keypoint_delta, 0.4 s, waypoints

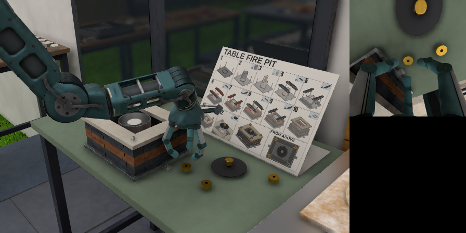R 24 539 883, 0 100 0, -29 0 -96, 47, tips 0 -32 152, 28 16 153, -27 16 152. Base. Camera 603, -1 44 90, 100 2 0

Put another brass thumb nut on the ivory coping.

R498534499500499495501499504t500500500i500500500m500500500 B500500500
